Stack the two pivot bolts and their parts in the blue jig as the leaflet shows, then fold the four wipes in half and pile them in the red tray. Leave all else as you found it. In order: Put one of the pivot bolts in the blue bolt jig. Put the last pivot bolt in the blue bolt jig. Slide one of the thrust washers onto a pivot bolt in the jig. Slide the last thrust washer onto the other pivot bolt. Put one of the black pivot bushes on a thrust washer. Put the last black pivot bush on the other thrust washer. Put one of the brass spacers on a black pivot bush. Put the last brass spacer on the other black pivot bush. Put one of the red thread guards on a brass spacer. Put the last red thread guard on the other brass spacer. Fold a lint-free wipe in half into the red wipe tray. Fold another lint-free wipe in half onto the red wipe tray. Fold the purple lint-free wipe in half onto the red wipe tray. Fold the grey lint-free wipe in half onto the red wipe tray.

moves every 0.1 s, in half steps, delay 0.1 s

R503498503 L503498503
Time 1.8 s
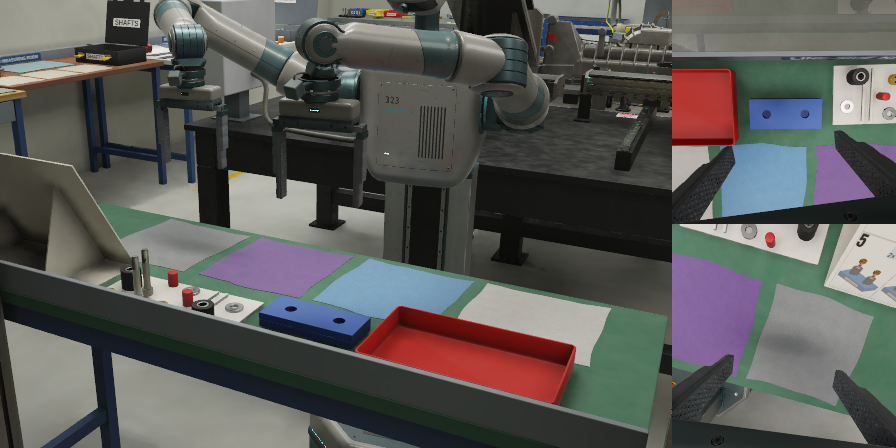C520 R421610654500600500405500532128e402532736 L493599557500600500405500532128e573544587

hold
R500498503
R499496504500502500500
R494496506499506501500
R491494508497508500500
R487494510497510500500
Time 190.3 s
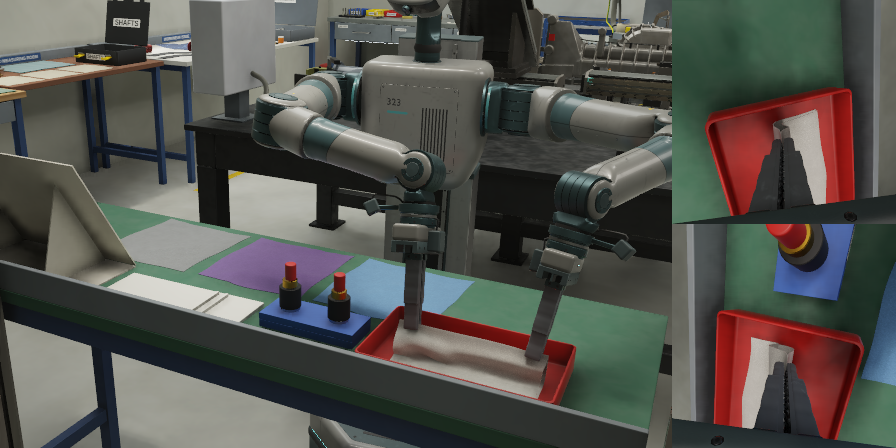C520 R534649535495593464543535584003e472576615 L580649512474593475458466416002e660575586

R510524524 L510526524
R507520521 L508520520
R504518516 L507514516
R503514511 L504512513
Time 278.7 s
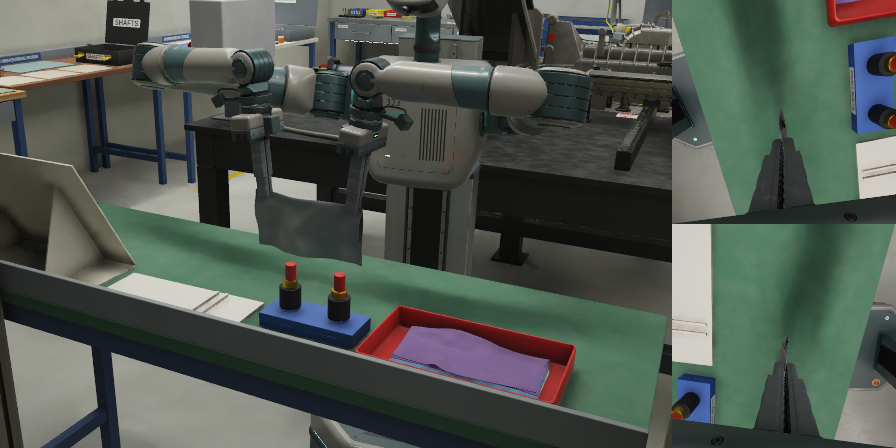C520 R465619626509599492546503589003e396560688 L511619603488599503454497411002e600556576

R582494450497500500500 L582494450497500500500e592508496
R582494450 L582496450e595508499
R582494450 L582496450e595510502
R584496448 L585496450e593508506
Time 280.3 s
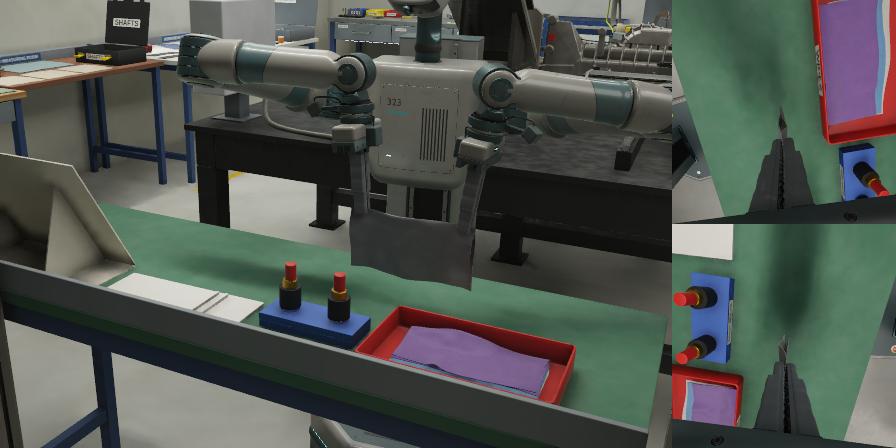C520 R516617594508599490545505589003e434550638 L561617571486599501455494411002e653563583

R579496450e582494450 L579494450e556508529
R578496448 L578494448
R574494447497498500500 L575494448
R565494441496498501500 L567494442497500500500
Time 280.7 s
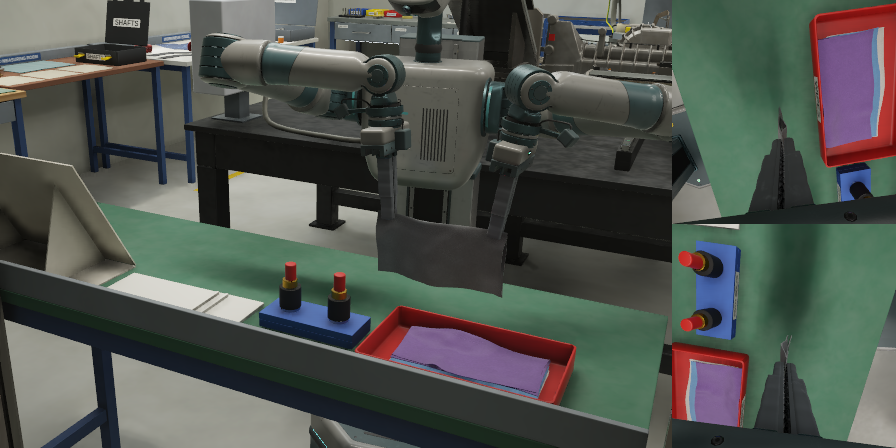C520 R528617585508599490545506589003e447549630 L574617563486599500455494411002e663565588

R556496434493500501500 L556496434493500501500
R541496422491500503500 L541496422491500503500
R529496415490500504500 L530496414490500504500
R520496410489500506500 L522496408490500504500
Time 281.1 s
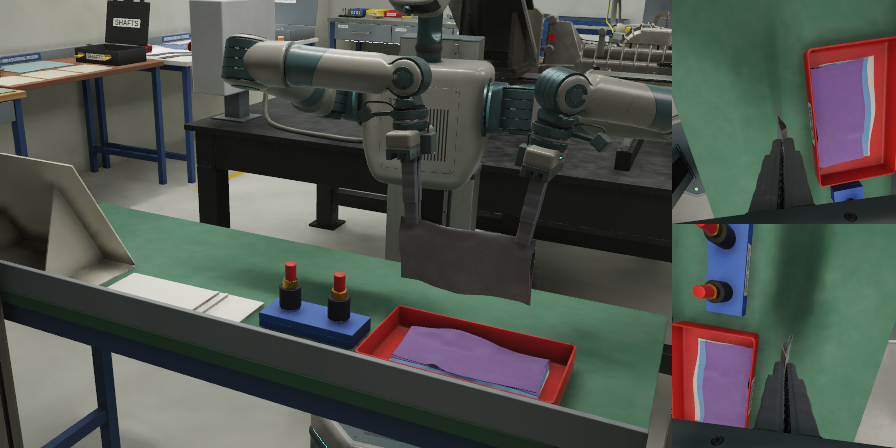C520 R538616575507599488545508589003e458549624 L583616552485599498455492411002e668566591

R518496407487500504500 L518496407487500504500
R515496407487500504500 L515496407487498504500e485502490
R510496405487500504500 L512496407487498504500e479498487
R501496407487500504500 L503496407489498506500
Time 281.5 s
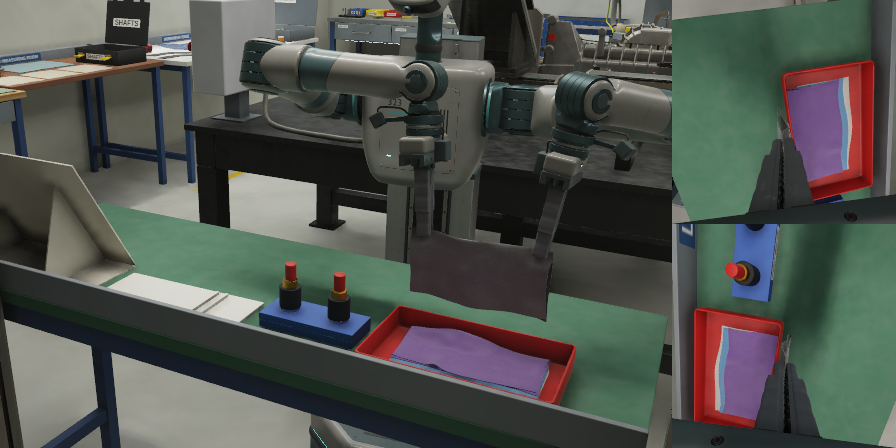C520 R541616561504598483544514589003e468550620 L587616538483598493455486412002e667567590

R491496408489500506500 L492496407487500504500
R478496409486500506500 L478496409487500504500
R468498411486500506500 L468496411486500506500
R461498412486500506500 L459496413486500506500
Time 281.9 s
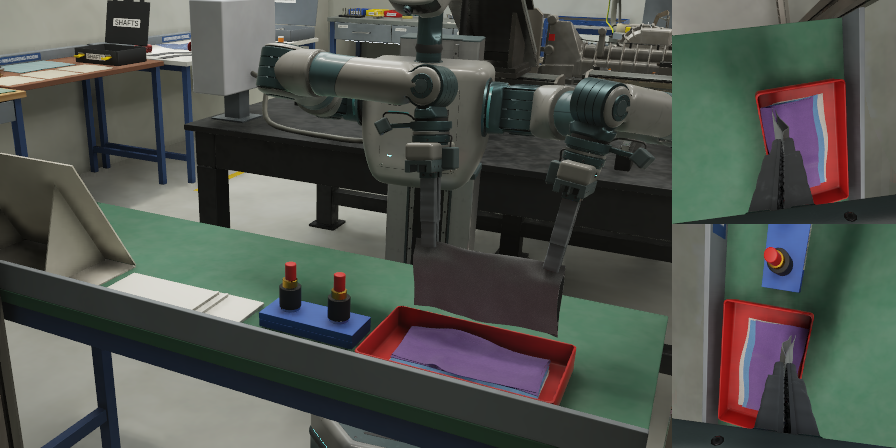C520 R541616546502597477544520588003e476552618 L587616523480597488456480412002e662567587

R457496413486500506500 L457496413486500506500
R455496418487500507500 L457496416486500506500
R457496422487500507500 L458498421487500504500
R459498428489500506500 L462498428489500506500
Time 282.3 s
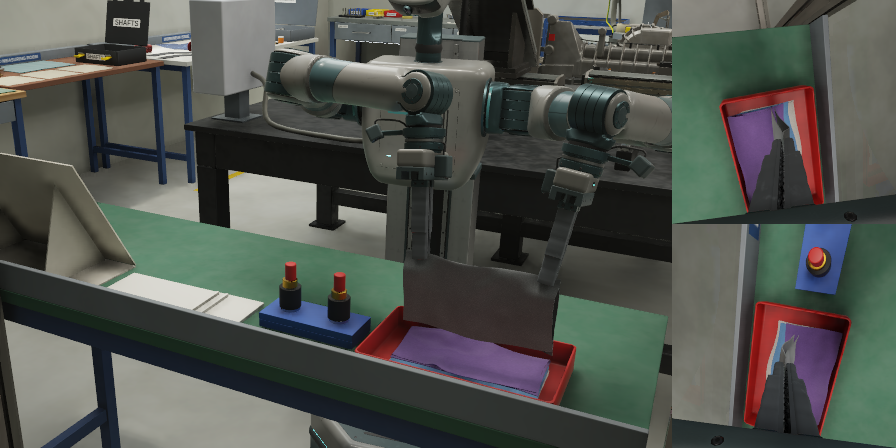C520 R535616532499596471543526586003e480554616 L580616509477596482457473414002e653568582

R464500435490500504500 L464500435490500504500
R469506446490500504500 L471504448490498504500
R478514460 L476512459
R486522474494500503500 L485522473
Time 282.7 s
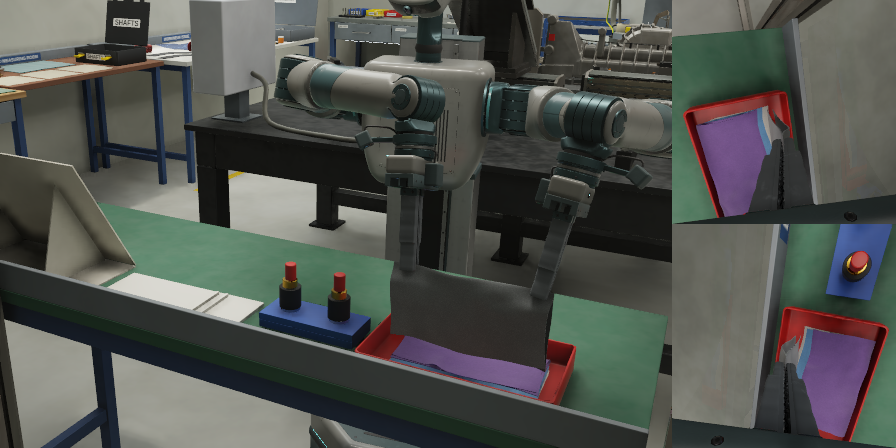C520 R529616521497594467542532585003e485557615 L575616498475594478457468415002e644569579

R490528487 L489528486496500501500
R493532496 L494532494
R494532500 L497530500
R497526503 L499526501
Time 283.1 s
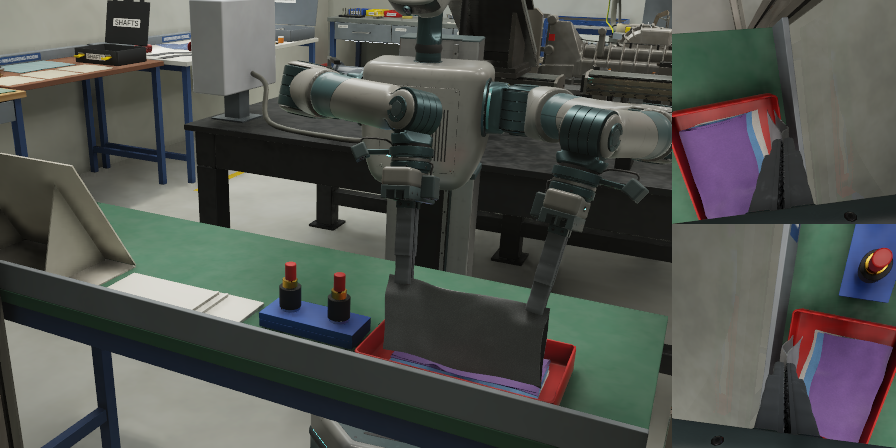C520 R528620517495593465542534584003e486560614 L573621494474593475458466416002e642571578

R497522503 L499522504
R499516504 L499516504
R499512504 L499512504
R499506504
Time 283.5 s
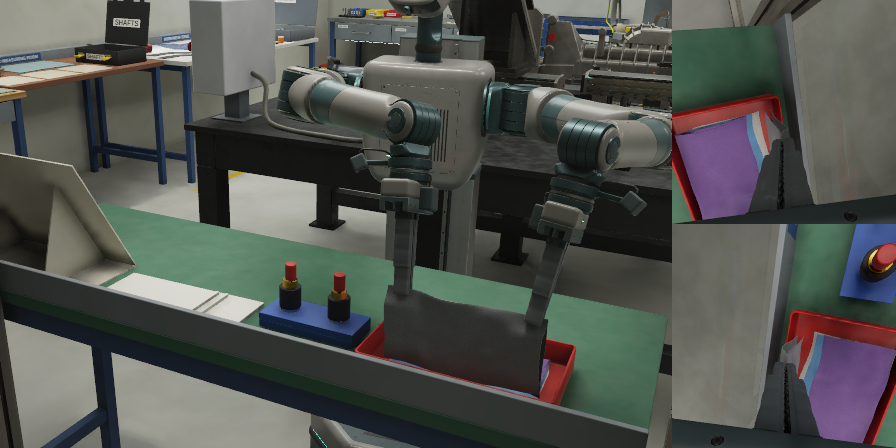C520 R527624517495593464542534584003e485562614 L573625494474593475458466416002e643573578

hold
hold
hold
R500498503
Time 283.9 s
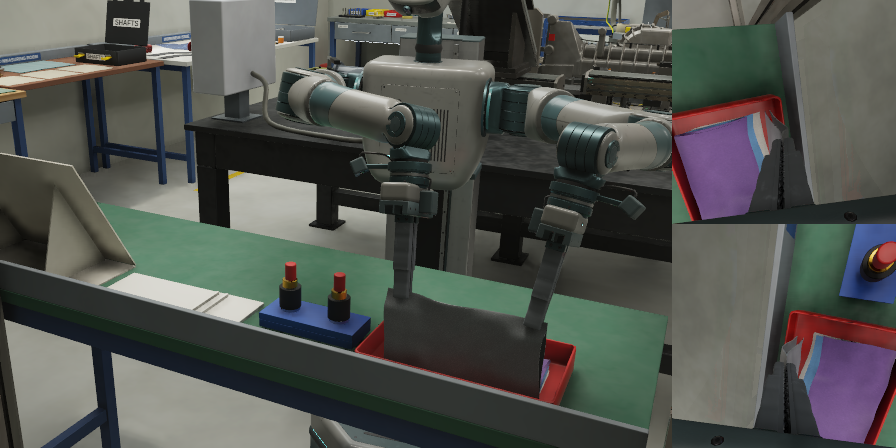C520 R527625517495593465542534584003e485563614 L573626494474593475458466416002e643574578

hold
L497496503
L494496503
hold
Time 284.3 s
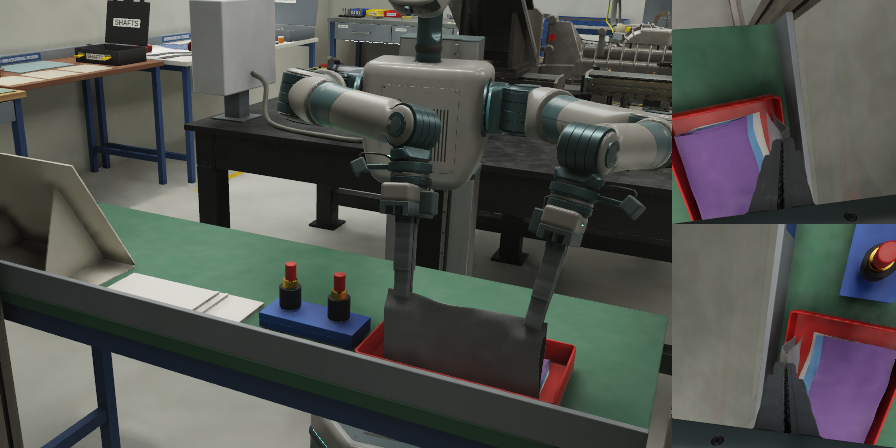C520 R527626517495593465542534584003e485563614 L573626494474593475458466416002e643574578

L496496504
hold
hold
hold
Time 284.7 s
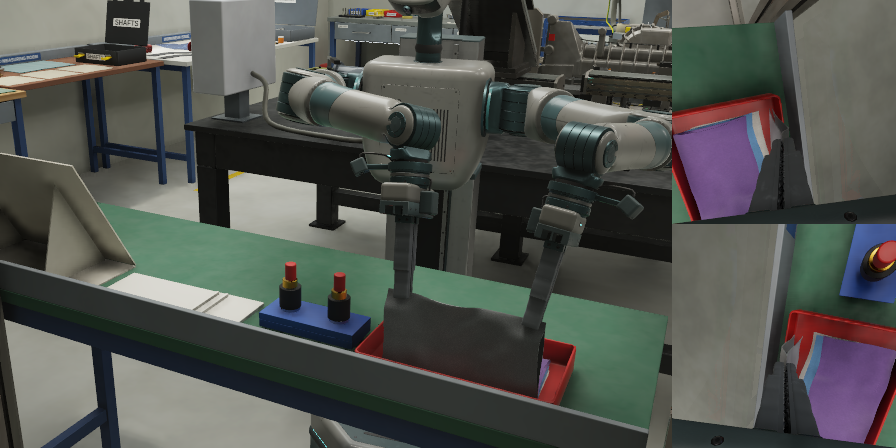C520 R527626517495593465542534584003e485563614 L572626494474593475458466416002e643574578

hold
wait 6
R499502507 L500500506
R497506511 L500504508
R496512516497500500500 L500510514
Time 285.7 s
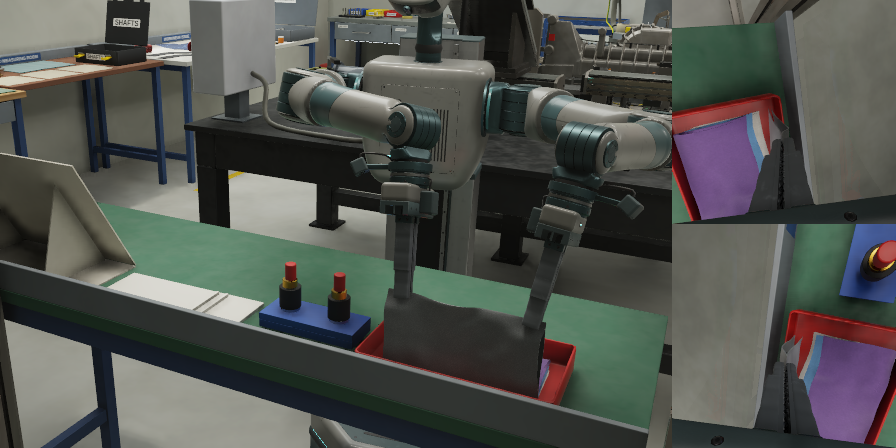C520 R528626517495593464542534584003e485563614 L572626494474593475458466416002e643574578

R497514520 L501514518499500501500
R500520523497500500500 L503520523
R503522525497500500500 L507522527497502503500
R505526528496500501500 L510526530496502504500e534512512
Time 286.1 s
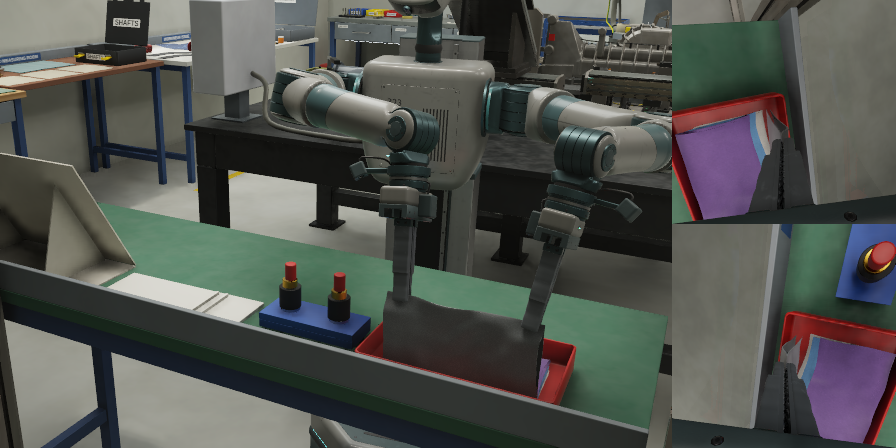C520 R527628519495593463542535584003e481563614 L573628496474593474458465416002e645575579

R510526533494500503500e480502503 L511526531493500504500e539514517
R513528535493500504500 L513526533493500504500
R514526534493500504500 L514526534493500504500
R514530534493500504500 L515528533493500504500
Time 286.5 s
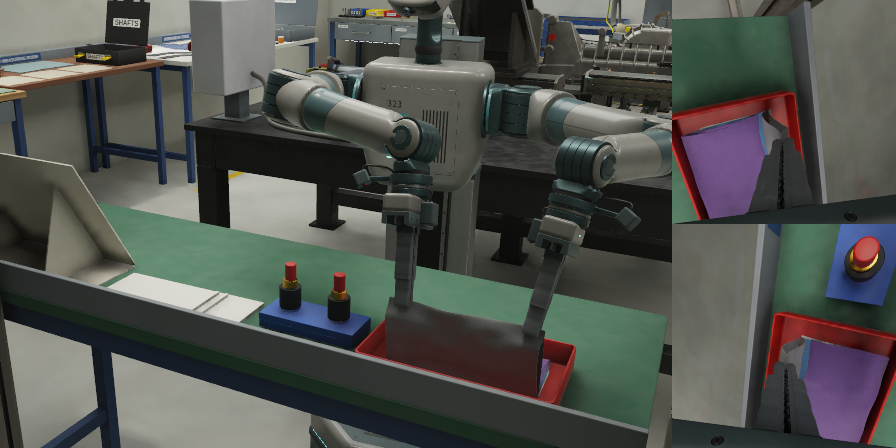C520 R529632523494592461541538583003e477563615 L574632500472592472459462417002e652577581

R514530531491500503500 L514528531493500504500
R513528533491500503500 L514528531493500504500
R513528533491500503500 L513526533493500504500
R514528534493500504500 L513526533493500504500
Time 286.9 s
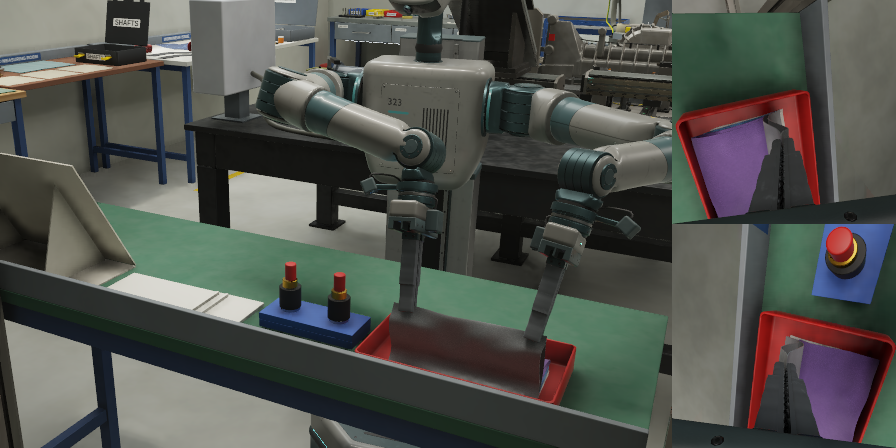C520 R531637528492590457541542581003e475563615 L577637505470590468460458419002e659580584

R514528534493500504500 L514528534491500503500
R513530533493500504500 L513528533490500504500
R514528531493500504500 L514528531
R513530533493500504500 L513528533493500504500
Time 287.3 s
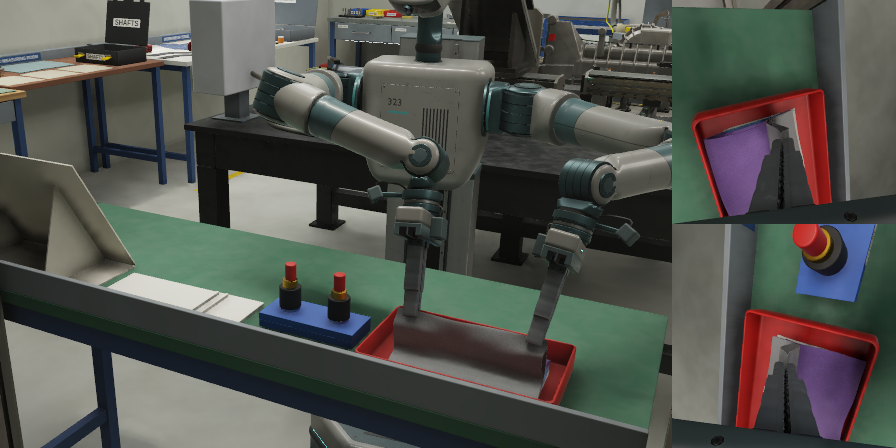C520 R533642532490588453540547579003e474564615 L579642509468588464461453421002e666582588

R514528531493500504500 L514528531493502504500
R514528531491500503500 L514528531493500504500
R513526530491500503500 L513528530493500504500
R511524528 L511524528494500503500
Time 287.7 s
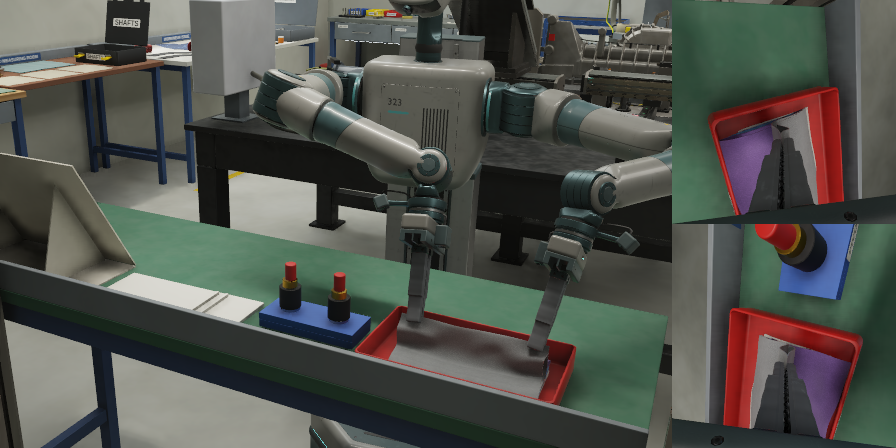C520 R535647537488586450539551577003e474565615 L581647514466586461461450423002e672585592

R510520524494500503500 L508520526494500503500
R508516520 L507516521
R506514517 L506512517
R504510513499500501500 L504508513499500501500
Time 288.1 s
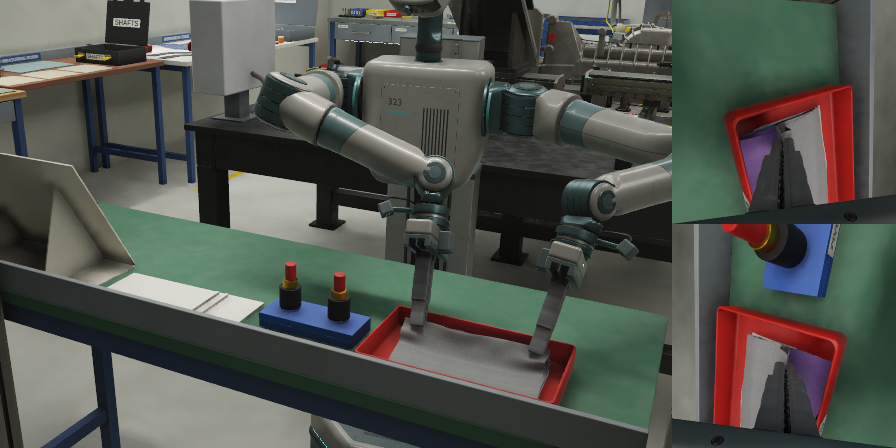C520 R537650540487584447538554575003e475566615 L583650518465584458462447424002e676587595

R503508511499500501500 L503506511
hold
hold
L500498503
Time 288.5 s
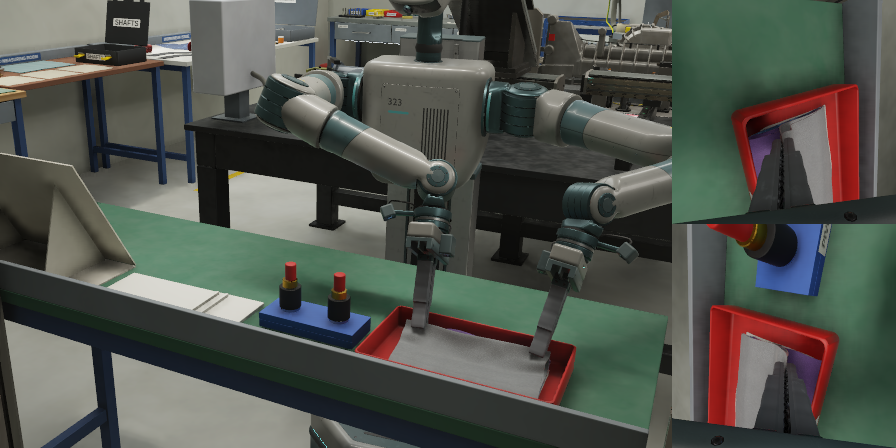C520 R538652542487583446538554575003e475567615 L584652519465584458463446424002e677588596

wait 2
L500498503497500500500
hold
R496498504
hold
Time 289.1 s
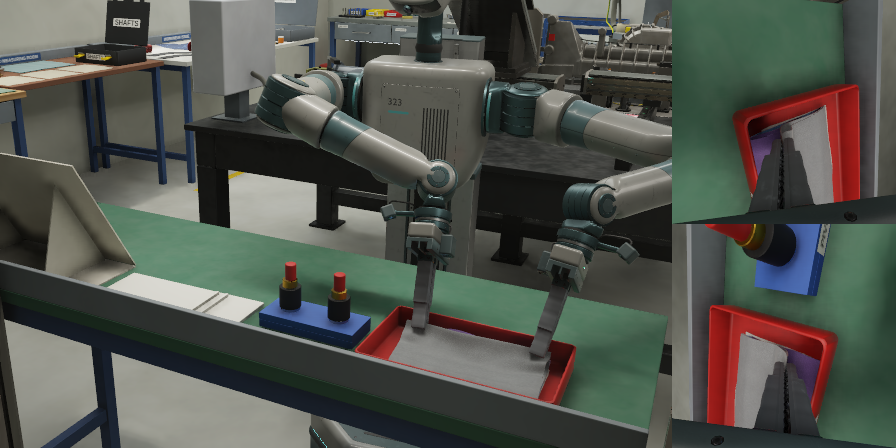C520 R538652542487583446538554575003e475567615 L584652519465583457463446425002e677588596

hold
hold
hold
R499498504 L500498503501500499500
R500500506501500499500 L500500506503500497500
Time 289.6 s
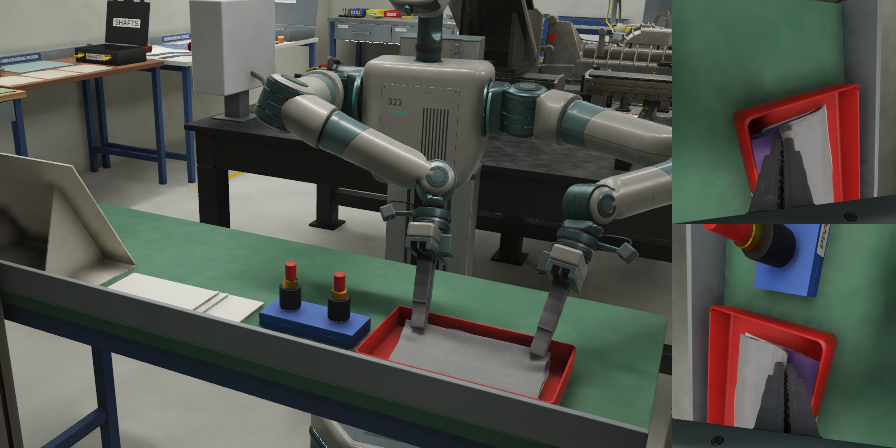C520 R538652542487583446537554575003e475567615 L584652519464583457463445425002e678588597

R501502507503500497500 L501502507504500496500
R501504510506500497500 L503504509506500497500
R501504510506500497500 L503504509506500497500
R503504509506500497500 L503504509506500497500
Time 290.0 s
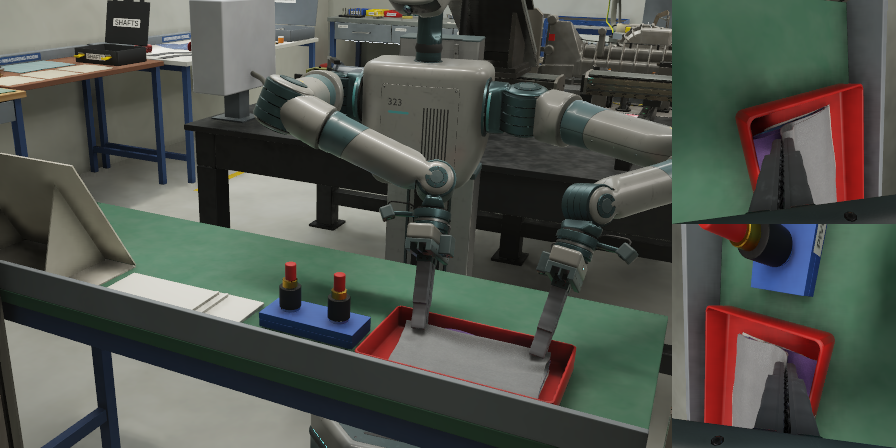C520 R538653543488584448538553576003e475567615 L584653520466585459462448424002e677588596

hold
R499500504
hold
hold
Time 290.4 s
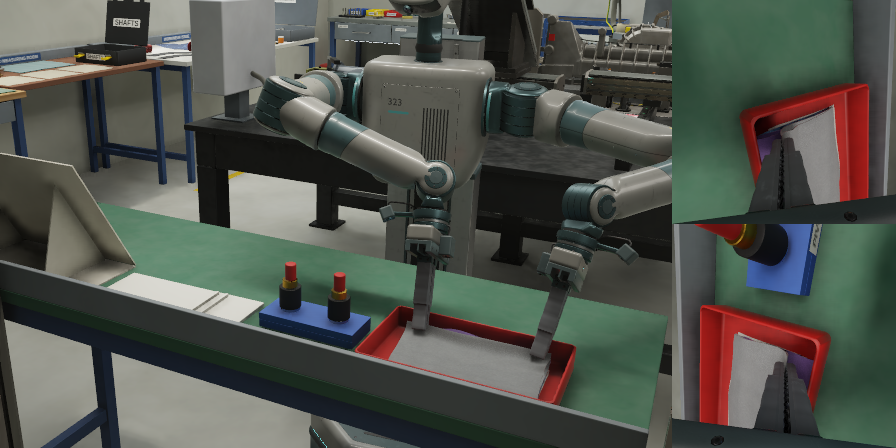C520 R538654543489586450539551577003e475568615 L584654521466586461461450423002e677588596

hold
R500498503501500499513 L499498501500500500514
hold
R501494504 L500494503501500499500
R503490506501500499500 L500490506
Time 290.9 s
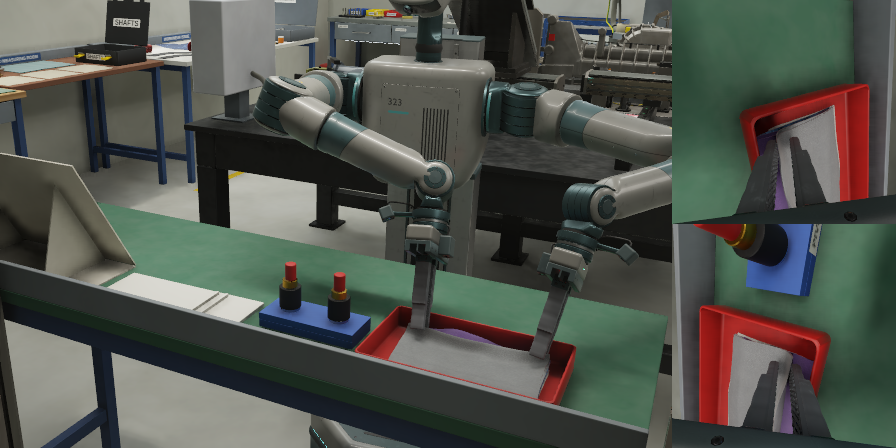C520 R538654544489586450539550577016e474568615 L585654521466586461461450422016e676588596

R503482509504500499500 L503482509503500497500
R503476511 L503476511504500496500
R504470513506500497500 L504470513507500496500
R506466514507500496500 L503466514507500496500
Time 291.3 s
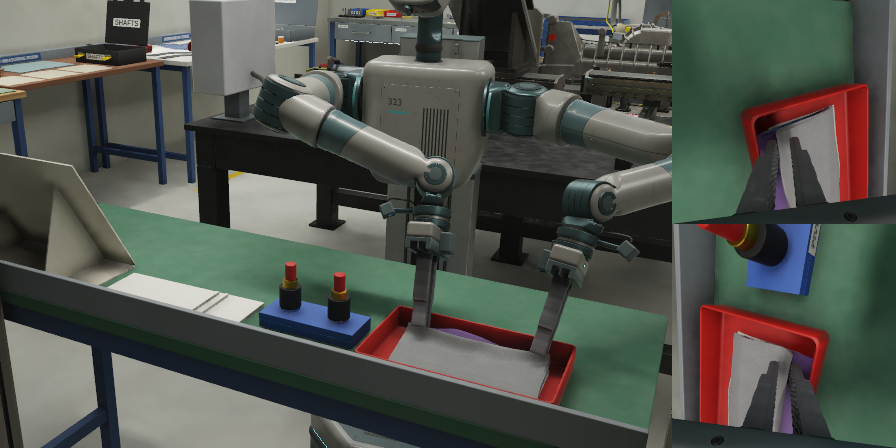C520 R539652544489587451539549578016e474567615 L585652521468587462461452422016e676587596

R504464510509500494500 L501464510510500496500
R504464504510498493500 L497464508511500497500e483476486
R506466497509498492500 L491464503511502497500
R506470492510498490500 L487468501513502499500
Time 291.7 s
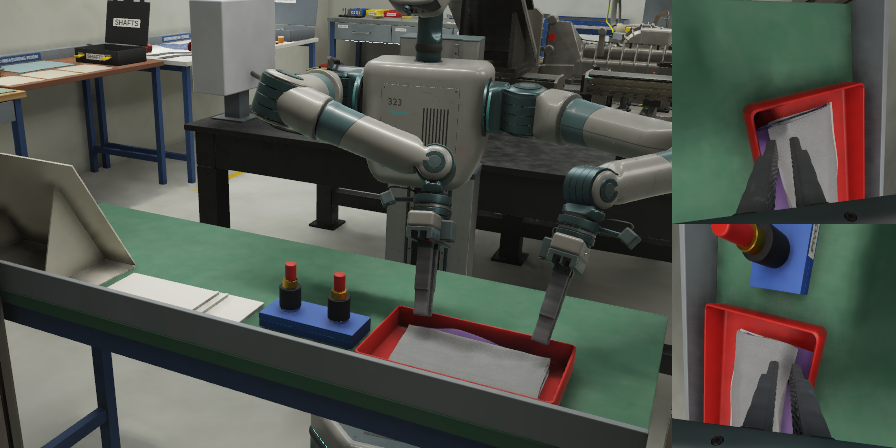C520 R540647546492589455540544580016e473564616 L585647523469589467460456420016e675584595

R504474487507498490500 L484474498511502500500
R501480487506498492500 L484480498511502500500
R500488492503498494500 L487486499
hold
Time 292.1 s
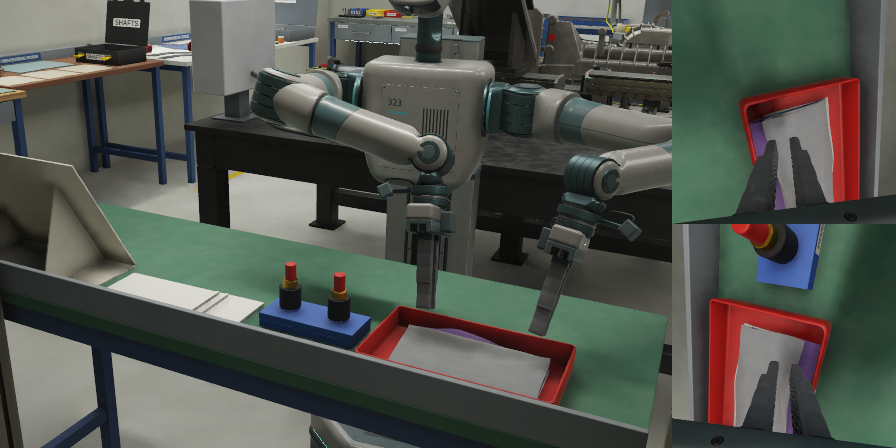C520 R541643544497591459541539582016e472564616 L583643522469591473459461417016e672582592

hold
hold
hold
R499492504500500500540 L500492503500500500540
R499488507501500499540 L503488506501500499540
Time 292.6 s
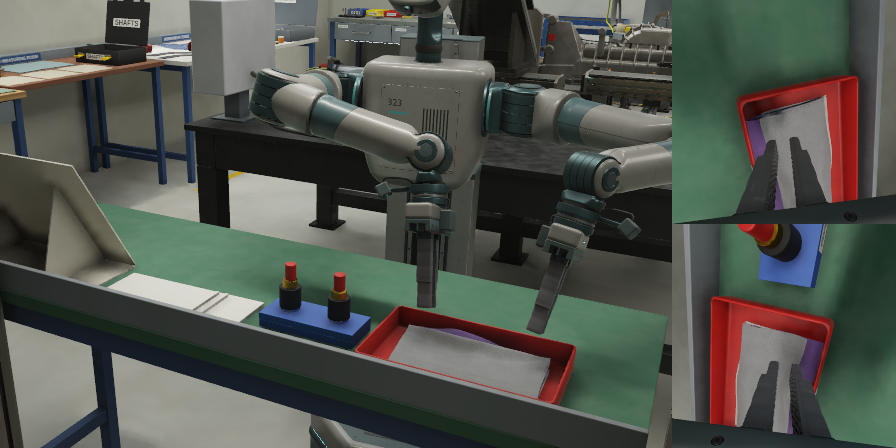C520 R541642543498592460541537583016e472564616 L583642522469592475459463417016e671581591

R500478511501500499536 L506480509501500499540
R500472517504500499500 L507474513503500497513
R501466521504500499500e503478503 L508466517503500497500
R503460525507500499500 L511462520504500496500
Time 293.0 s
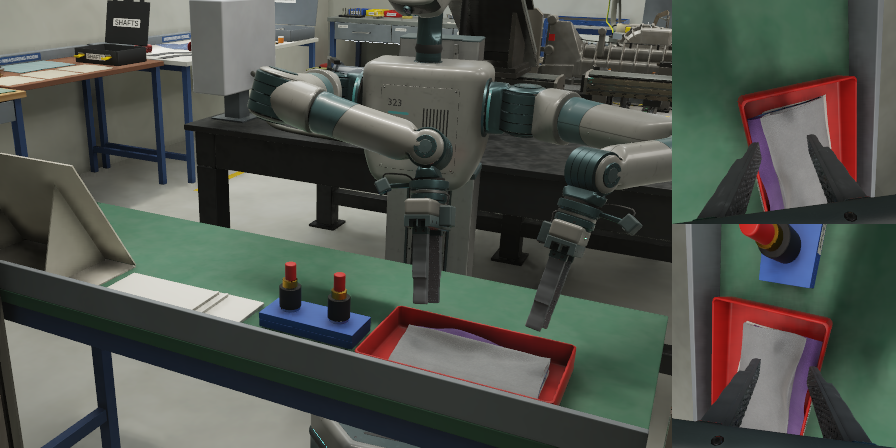C520 R541640544499592460542537583060e471563616 L583640523470592475458464417060e671580592

R503458534507500499500 L513458527506500494500
R504456544509502497500 L517456534506500494500
R504460558510502499500 L518458547507500493500
R502462568511502497500 L522460557507498493500
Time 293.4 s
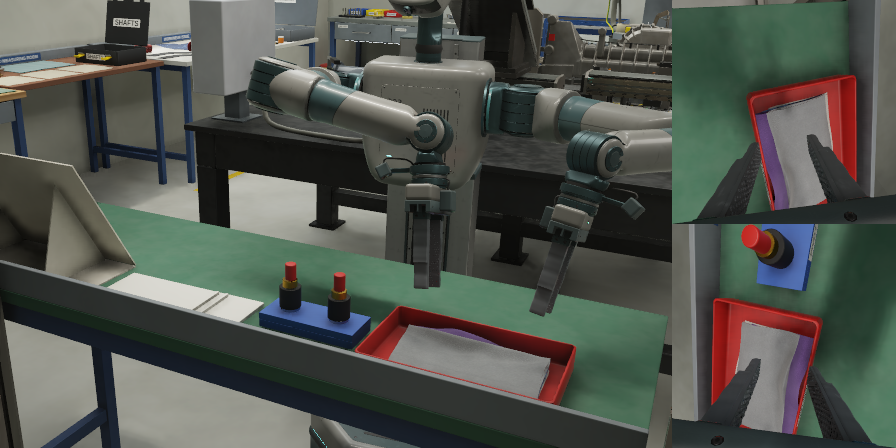C520 R541634548499593464542533585060e470558618 L585635526472593478458467416060e672578592

R504464578511500497500 L522462568509498492500
R502464582511500497500 L525464574510500493500
R504466586511500497500 L525464577511500492500
R504466586513500496500 L525466577511500492500
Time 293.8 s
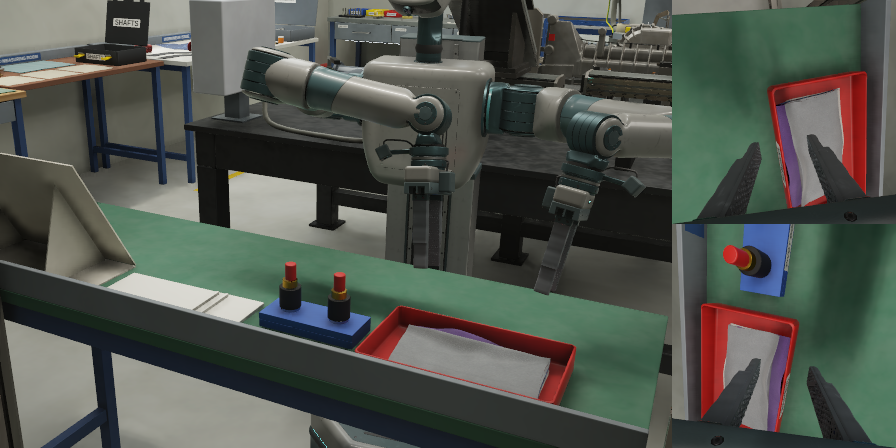C520 R542629559500595469543528586060e467554620 L589629535475595481457472414060e676575595

R504468583513500496500 L524468575511500492500
R502470579513500499500 L524468569509500492500e515478516
R502472574511502497500 L522472565510500493500e514480514
R502472568510502499500 L519472560507500493500
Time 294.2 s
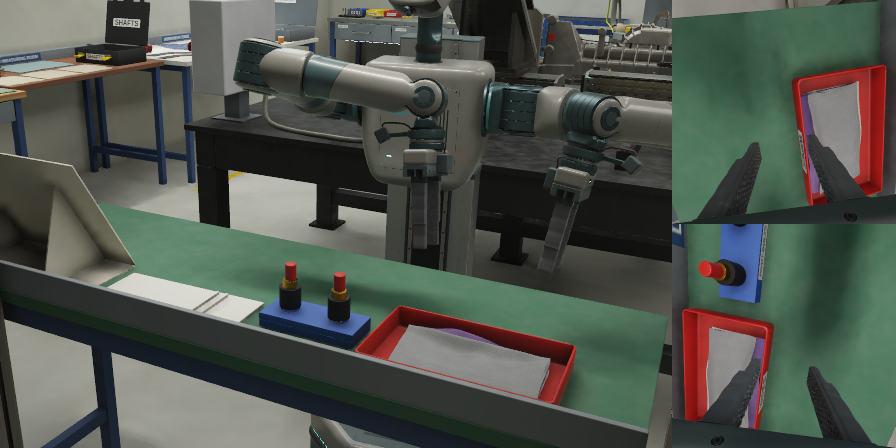C520 R543624572502597475543522587060e463550622 L593624546479597486456478413060e679573598

R502476559510500499500 L517476554507500496500
R501480552507500499500 L514478545506500494500
R501484544507500499500 L513482538
R501486535 L510486533504500496500
